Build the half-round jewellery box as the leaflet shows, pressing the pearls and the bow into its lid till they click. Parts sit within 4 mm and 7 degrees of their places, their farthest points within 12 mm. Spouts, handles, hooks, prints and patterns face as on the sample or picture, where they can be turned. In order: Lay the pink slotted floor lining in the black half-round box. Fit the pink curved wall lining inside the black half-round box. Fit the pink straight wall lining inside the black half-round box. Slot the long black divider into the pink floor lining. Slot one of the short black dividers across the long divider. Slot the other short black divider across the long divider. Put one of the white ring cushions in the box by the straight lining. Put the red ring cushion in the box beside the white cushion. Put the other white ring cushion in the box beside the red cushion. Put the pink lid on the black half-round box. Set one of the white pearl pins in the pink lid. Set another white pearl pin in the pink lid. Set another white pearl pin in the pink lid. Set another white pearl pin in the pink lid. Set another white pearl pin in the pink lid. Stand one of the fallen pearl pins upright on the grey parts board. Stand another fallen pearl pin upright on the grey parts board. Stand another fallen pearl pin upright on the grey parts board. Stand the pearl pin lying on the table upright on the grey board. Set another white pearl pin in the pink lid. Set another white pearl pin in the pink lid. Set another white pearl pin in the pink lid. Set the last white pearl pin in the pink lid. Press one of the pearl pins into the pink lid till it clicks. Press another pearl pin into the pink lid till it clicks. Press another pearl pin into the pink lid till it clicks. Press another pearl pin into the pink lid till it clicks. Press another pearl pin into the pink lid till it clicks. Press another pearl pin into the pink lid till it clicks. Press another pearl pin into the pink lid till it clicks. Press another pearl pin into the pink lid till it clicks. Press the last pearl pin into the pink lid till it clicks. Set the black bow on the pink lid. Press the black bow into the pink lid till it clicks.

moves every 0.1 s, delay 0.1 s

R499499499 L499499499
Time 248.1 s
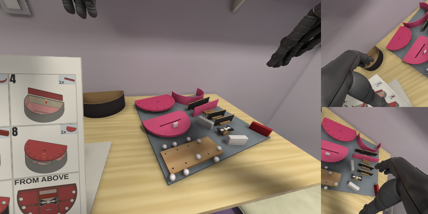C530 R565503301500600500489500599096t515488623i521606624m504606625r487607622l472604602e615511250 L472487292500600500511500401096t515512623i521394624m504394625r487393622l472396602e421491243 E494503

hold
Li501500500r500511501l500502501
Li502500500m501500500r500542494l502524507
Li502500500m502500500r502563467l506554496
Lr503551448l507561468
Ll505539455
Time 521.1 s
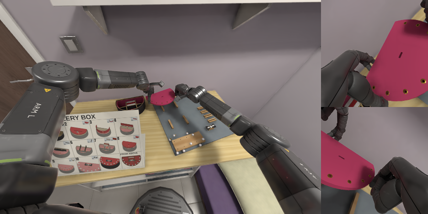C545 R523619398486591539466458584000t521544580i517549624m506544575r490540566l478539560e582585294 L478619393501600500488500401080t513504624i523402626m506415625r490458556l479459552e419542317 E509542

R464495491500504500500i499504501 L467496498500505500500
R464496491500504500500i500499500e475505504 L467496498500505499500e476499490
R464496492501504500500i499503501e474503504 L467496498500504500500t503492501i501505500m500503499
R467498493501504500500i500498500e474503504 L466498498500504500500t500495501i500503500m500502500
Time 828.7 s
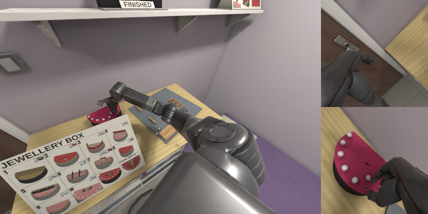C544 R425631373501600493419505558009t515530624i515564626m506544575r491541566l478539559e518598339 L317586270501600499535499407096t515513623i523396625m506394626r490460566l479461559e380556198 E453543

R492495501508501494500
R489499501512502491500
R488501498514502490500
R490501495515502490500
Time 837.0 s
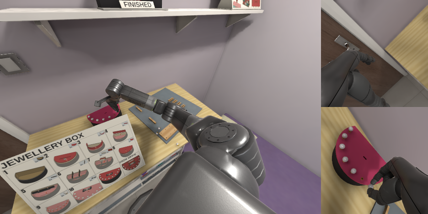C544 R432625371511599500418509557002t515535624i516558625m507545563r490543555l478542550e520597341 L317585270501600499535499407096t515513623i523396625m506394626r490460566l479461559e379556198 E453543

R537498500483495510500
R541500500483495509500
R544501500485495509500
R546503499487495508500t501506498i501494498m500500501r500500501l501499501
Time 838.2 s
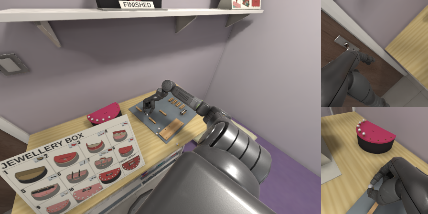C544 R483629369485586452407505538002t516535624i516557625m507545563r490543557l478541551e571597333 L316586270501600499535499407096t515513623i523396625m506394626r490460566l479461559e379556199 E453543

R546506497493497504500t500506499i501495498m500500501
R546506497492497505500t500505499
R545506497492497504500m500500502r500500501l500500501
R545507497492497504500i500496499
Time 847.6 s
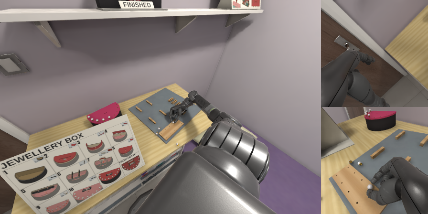C544 R525647369480569431404500529007t515531625i515562625m506544574r490540566l478539560e578599326 L316586270501600499535499407096t515513623i523396625m506394626r490460566l479461559e379556199 E453543

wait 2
R500498499
R500495501
R501491502501500500500
R500486503503501499500
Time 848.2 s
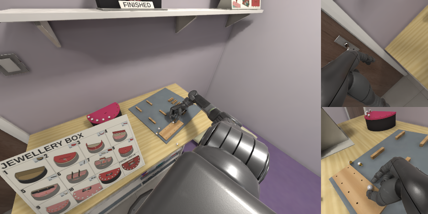C544 R525646370479569431404500529008t515530625i515563625m506544574r490540566l478539560e578599326 L316586270501600499535499407096t515513623i523396625m506394626r490460566l479461559e379556199 E453543

R498484502505502498500
R493487498510504496500
R488493492514505494500
R485495488516506492500
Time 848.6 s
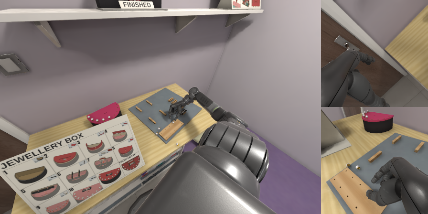C544 R523642370480577439405501532008t515530625i515563625m506544574r490540566l478539560e582597324 L316586270501600499535499407096t515513623i523396625m506394626r490460566l479461559e379556199 E453543

R485495487516506492500
R485495488517506492500e520492483
R485496488516506491500e517492486
R484496488516506491500e513492490
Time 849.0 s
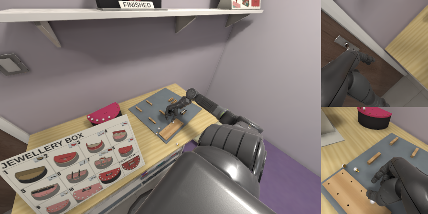C544 R517641366487592463409504542008t515530625i515563625m506544574r490540566l478539560e593593315 L316585270501600499535499407096t515513623i523396625m506394626r490460566l479461559e379556199 E453543

R484496488516506491500
R484496488516506490500
R484496488515506490500
R484497489514506490500
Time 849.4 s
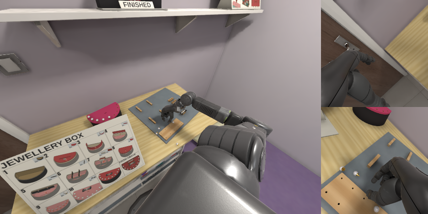C544 R511640363497598482413506549008t515530625i515563625m506544574r490540566l478539560e596591313 L316585270501600499535499407096t515513623i523396625m506394626r490460566l479461559e379556199 E453543

R484498489514506489500
R484498489514506488500
R483497489514506488500
R484497490514506488500
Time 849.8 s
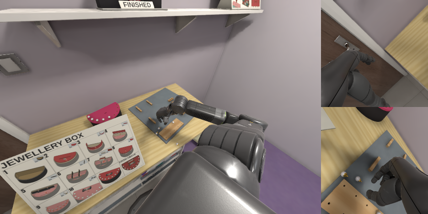C544 R505640359512599501419509557008t515530625i515563625m506544574r490540566l478539560e594591317 L316585270501600499536499407096t515513623i523396625m506394626r490460566l479461559e379556199 E453543

R485499491514506488500
R486505491512506490500
R489511493509504492500
R494513496505502495500
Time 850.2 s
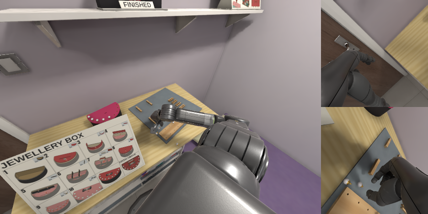C544 R499641356528594518425510566008t515530625i515563625m506544574r490540566l478539560e582599322 L316585270501600499536499407096t515513623i523396625m506394626r490460566l479461559e379556199 E453543

R499511499
R501507499
hold
hold
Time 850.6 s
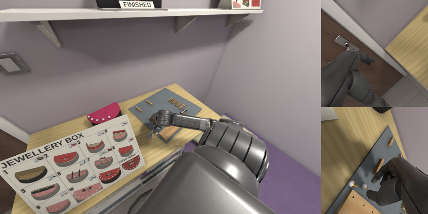C544 R499644355530593520426510567008t515530625i515563625m506544574r490540566l478539560e581602321 L316585270501600499535499407096t515513623i523396625m506394626r490460566l479461559e379556199 E453543

R500500500
hold
hold
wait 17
R501503499
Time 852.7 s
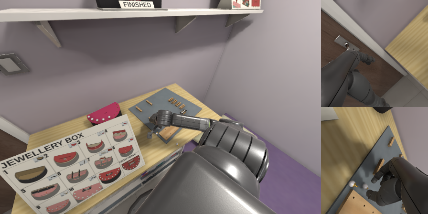C544 R499645355530593520426510567008t515530625i515563625m506544574r490540566l478539560e581602321 L316585270501600499535499407096t515513623i523396625m506394626r490460566l479461559e379556199 E453543

R501507498
R500509498
R500508499
R500507500
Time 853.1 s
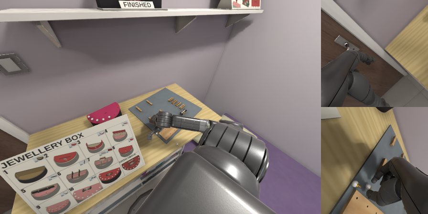C544 R499648355530593520426510567008t515530625i515563625m506544574r490540566l478539560e581603320 L316585270501600499535499407096t515513623i523396625m506394626r490460566l479461559e379556199 E453543

R500505500
R500502500
hold
R501500499i500501500
hold
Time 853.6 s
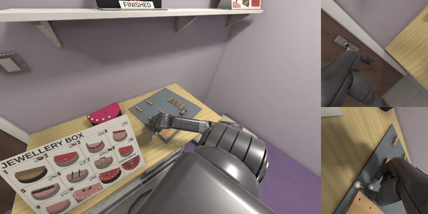C544 R499650355530593520426510567008t515530625i515563625m506544574r490540566l478539560e581604319 L316585270501600499535499407096t515513623i523396625m506394626r490460566l479461559e379556199 E453543

hold
Ri500501500
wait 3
R500500500
hold
hold
R501500499501499502500
R501500499502499503500i500502501
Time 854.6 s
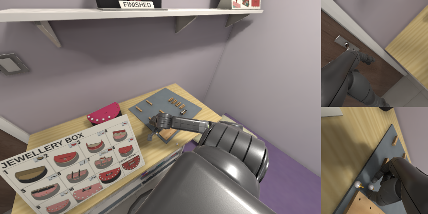C544 R499650355530593520426509567008t515530625i515563625m506544574r490540566l478539560e581604319 L316585270501600499535499407096t515513623i523396625m506394626r490460566l479461559e379556199 E453543

R501500499503499504500
R501500499503499503500
hold
hold
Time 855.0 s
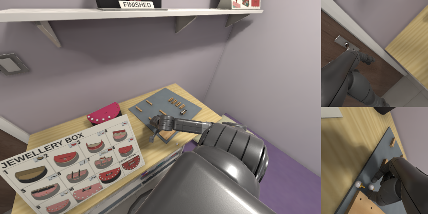C544 R499650355525594524425503566009t515530625i515564626m506544574r490540566l478539560e583603318 L316585270501600499535499407096t515513623i523396625m506394626r490460566l479461559e379556199 E453543

hold
Rt500503500i500499500
Rt500504499i500497499
Rt500508498i501492498m500500498r500500499l501501498
Rt501509497i502490497m500500497r500500497l501500497
R500499500t501506498i501493498m500500497
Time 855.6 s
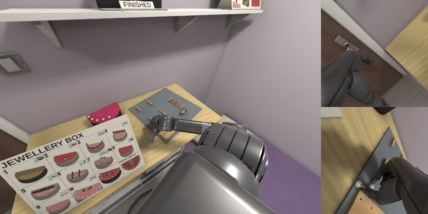C544 R499650355525594524425503566003t515534624i516561625m506544574r490540565l479539560e584603317 L316585270501600499535499407096t515513623i523396625m506394626r490460566l479461559e379556199 E453543

Rt500504499i500496499m500500497r500500497l501500497
Rm500500497r500500497
Rm500500497l500500498
Rt501505499m500500497r500501497l500500498
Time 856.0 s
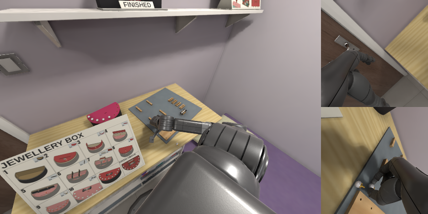C544 R499650355525594524425504566002t515535624i516559625m507544570r490540562l479539556e583603317 L316585270501600499535499407096t515513623i523396625m506394626r490460566l479461559e379556199 E453543

Ri501495499m500500497l500501498
Rm500500497
Rt501505499r499501499l500501499
Rt501506498i501494498m500500498r499501499l500501499
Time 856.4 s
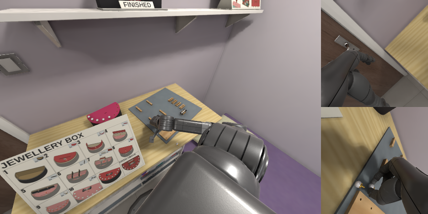C544 R499650355525594524425503566001t515535624i516559625m507544566r491541559l479540553e583603317 L316585270501600499535499407096t515513623i523396625m506394626r490460566l479461559e379556199 E453543

hold
R501500500r500501499
Rt501507498i501494498r500501499l500500499
hold
